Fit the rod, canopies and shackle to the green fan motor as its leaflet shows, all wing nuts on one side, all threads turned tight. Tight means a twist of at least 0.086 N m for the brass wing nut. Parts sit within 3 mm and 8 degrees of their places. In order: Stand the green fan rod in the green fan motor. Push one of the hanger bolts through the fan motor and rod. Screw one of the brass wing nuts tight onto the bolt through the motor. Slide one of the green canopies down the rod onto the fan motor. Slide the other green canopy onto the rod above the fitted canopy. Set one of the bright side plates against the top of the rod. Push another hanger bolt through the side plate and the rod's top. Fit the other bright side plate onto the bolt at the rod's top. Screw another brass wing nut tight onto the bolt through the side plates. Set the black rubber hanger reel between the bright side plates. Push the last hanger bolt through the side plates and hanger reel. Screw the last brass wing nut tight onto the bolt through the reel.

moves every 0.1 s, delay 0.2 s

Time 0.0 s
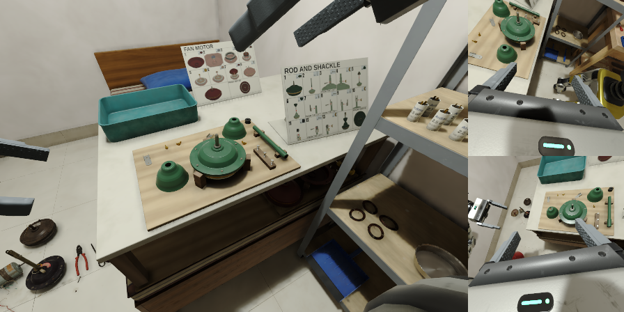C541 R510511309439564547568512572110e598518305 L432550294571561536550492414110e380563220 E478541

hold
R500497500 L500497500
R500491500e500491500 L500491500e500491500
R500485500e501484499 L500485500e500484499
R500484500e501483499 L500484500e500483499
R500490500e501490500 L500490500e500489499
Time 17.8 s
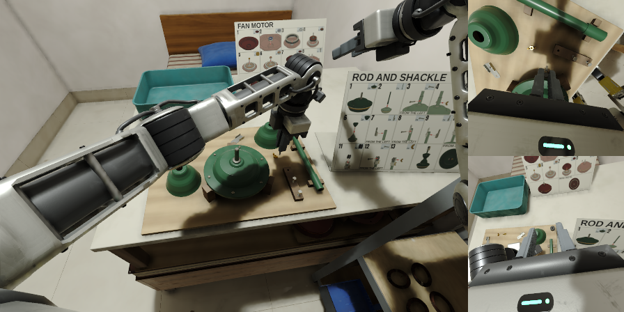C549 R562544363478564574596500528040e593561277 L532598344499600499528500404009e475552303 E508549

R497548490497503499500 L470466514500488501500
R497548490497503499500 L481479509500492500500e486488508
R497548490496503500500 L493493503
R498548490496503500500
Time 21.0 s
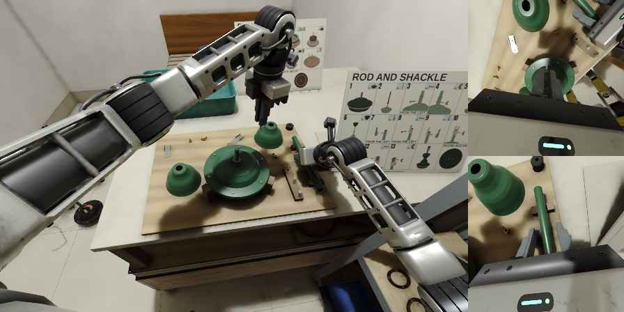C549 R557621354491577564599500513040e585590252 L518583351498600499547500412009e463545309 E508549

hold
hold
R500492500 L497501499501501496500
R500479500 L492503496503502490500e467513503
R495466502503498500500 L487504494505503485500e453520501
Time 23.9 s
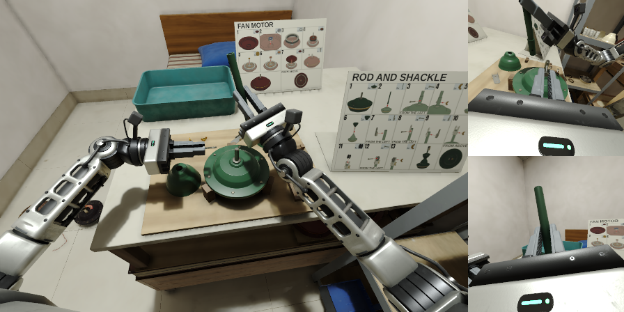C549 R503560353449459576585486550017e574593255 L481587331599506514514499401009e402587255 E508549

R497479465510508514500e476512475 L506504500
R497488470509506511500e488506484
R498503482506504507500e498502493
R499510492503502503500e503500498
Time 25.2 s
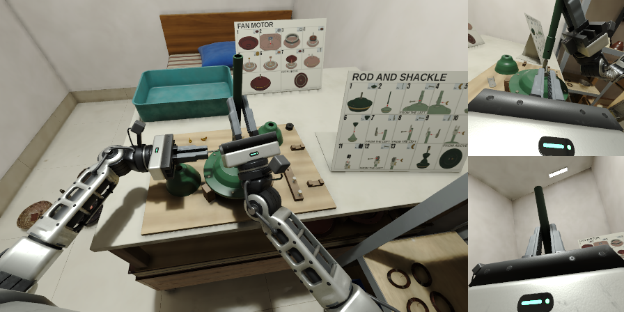C549 R501554334477436573595500530017e557601238 L483589330599500513513500401009e407591254 E508549

hold
R500501500
R500502500
R500504500
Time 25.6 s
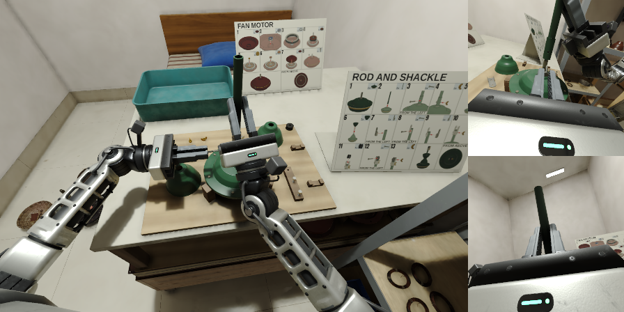C549 R501554334479436574596501528017e556601237 L483589330599500513513500401009e407591254 E508549

R499505500
hold
R500502500
hold
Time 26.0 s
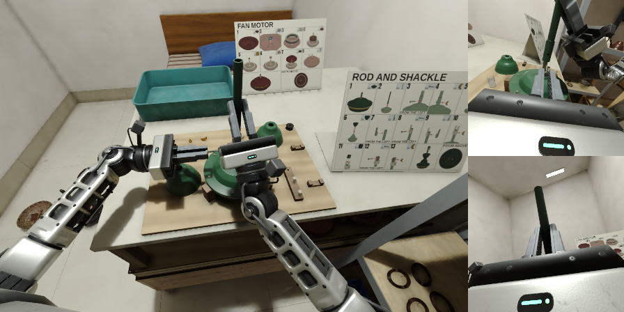C549 R501555334479436574596500528017e556601237 L483589330599500513513500401009e407591254 E508549

hold
R500506500
R499514500
R499517500
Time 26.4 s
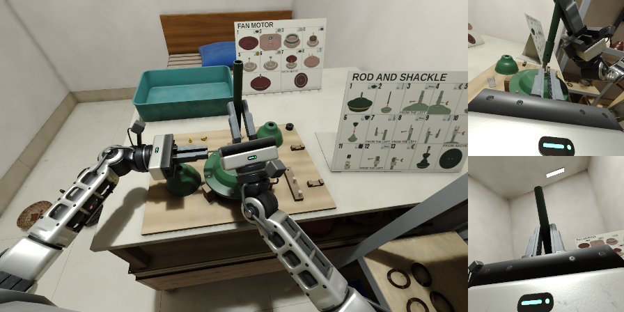C549 R501556334479436574596501528017e557601237 L483589330599500513513500401009e407591254 E508549

R500516500
R500513500
R500510500
R500505500
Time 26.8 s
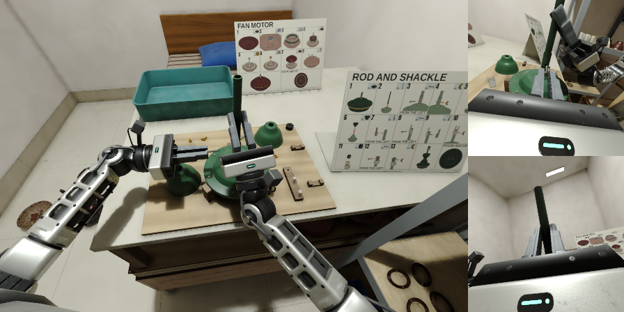C549 R501563334479436574596501528017e558601238 L483589330599500513513500401009e407591254 E508549

hold
hold
R500500500500500500518
hold
hold
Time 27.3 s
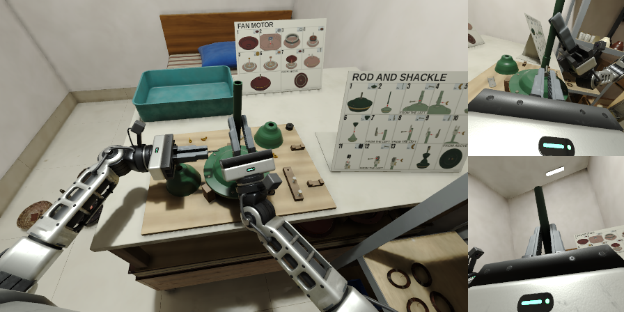C549 R501565334479436574596501528017e559601238 L483589330599500513513500401009e407591254 E508549

hold
R500502498
R502508490
R505515481500499499500
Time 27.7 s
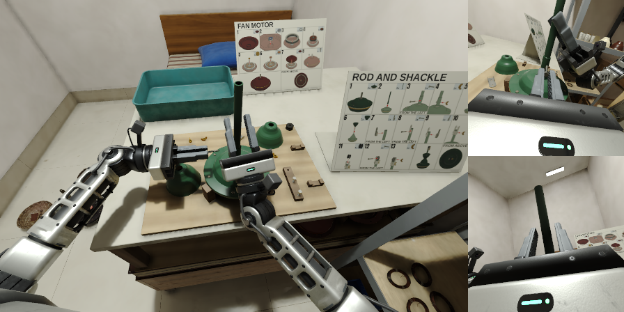C549 R501565334479436574596501528035e559601238 L483589330599500513513500401009e407591254 E508549

R504514476499496495500e526500487
R500508475498493491500e533497488
R495501478497491488500e532495489
R493496482497490487500
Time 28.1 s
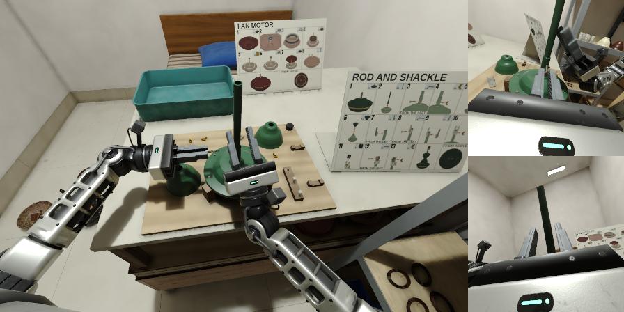C549 R502570327475437573595498531035e564601233 L483589330599500513513500401009e407591254 E508549

R493492484497489487500
R492492485497489487500
R492492484497490486500
R493493485497490487500
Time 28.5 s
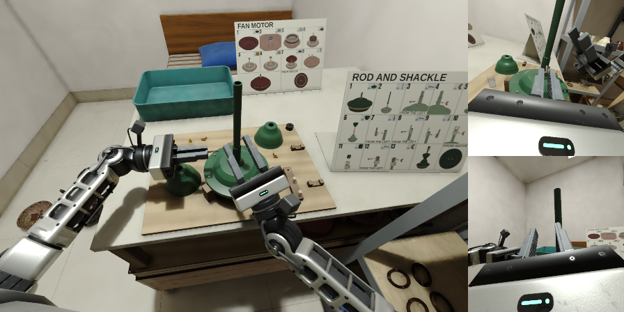C549 R500569319454447571588483544035e577599230 L483590330599500513513500401009e407591254 E508549

R496496491498494492500
hold
R500500500
hold
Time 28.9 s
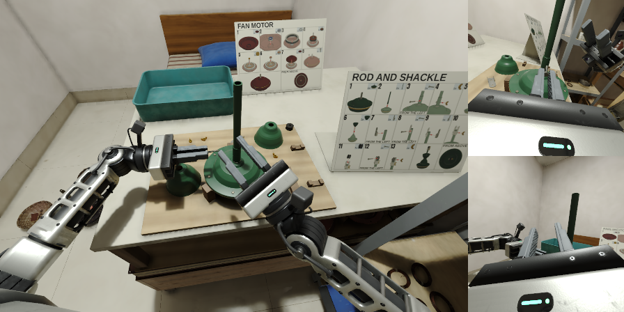C549 R497566313437460566577470556035e585596229 L483589330599500513513500401009e407591254 E508549

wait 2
B500500506
B500500516
B500500527
R499500500 L499500500 B500500538
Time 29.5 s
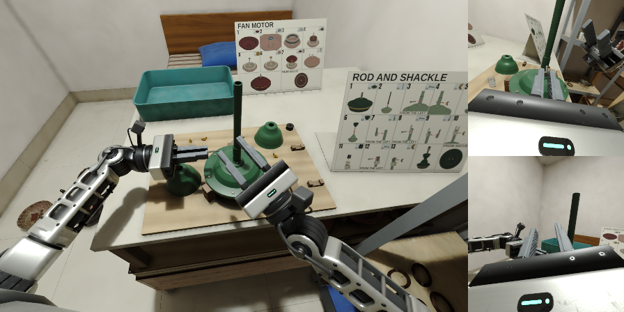C549 R497566313437460566577470556035e585596229 L483589330599500513513500401009e407591254 E508549

R499500500500499500500 B500500549
L499500499 B500500558
B500500565
L499500500 B500500571
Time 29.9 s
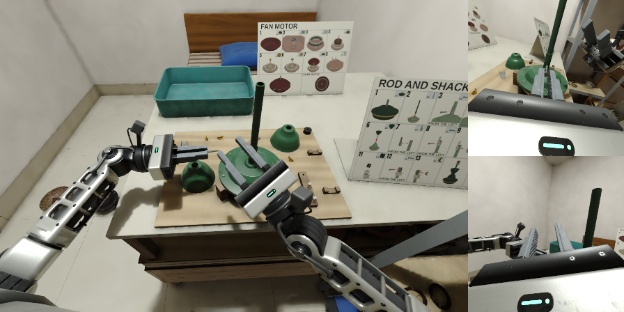C549 R497566313436460566577470557035e586596230 L483589330599500513513500401009e407591254 E508549

B500500575
B500500578
B500500579
B500500579
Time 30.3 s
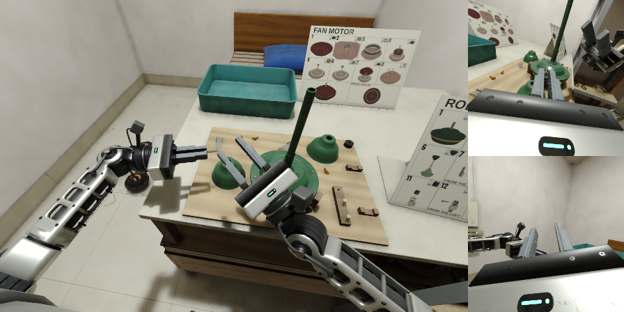C549 R497566313436460565577470557035e586595230 L483590330599500513513500401009e407591254 E508549

B500500577
B500500573
B500500567
B500500559
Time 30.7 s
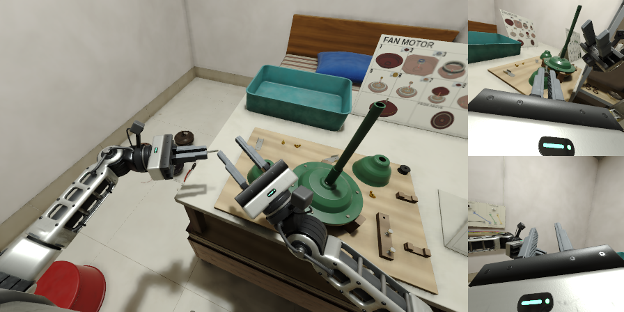C549 R497566313436459565577470557035e586596230 L483590330599500513513500401009e407591254 E508549

B500500551
L501500500 B500500542
B500500531
L501500500 B500500520
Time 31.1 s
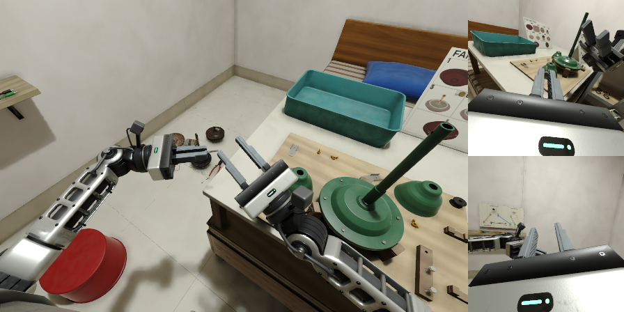C549 R497566313436459565577470557035e586596230 L483590330599500513513500401009e407591254 E508549

hold
R501500500 L501500500
hold
hold
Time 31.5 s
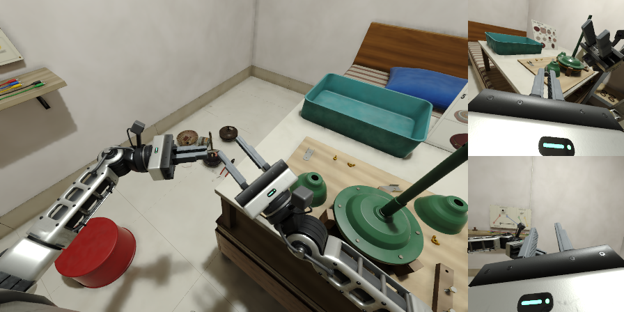C549 R497566313436460565577470557035e586596230 L483590330599500513513500401009e407591254 E508549

hold
R512481507503501506495
R524461515505503512500
R529453518506503515500
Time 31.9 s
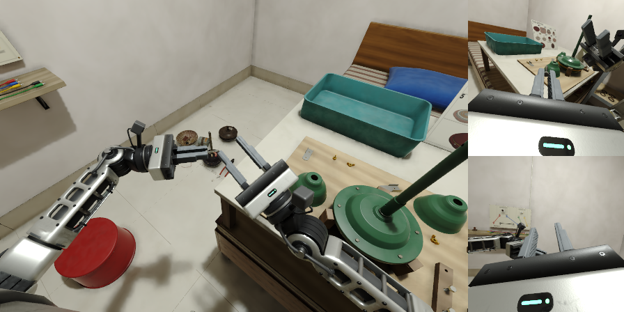C549 R497566313436460565577470557035e586595230 L483590330599500513513500401009e407591254 E508549

R529454517507503515500
R530454517507504515500
R530454517507504515500
R531455516507503516500
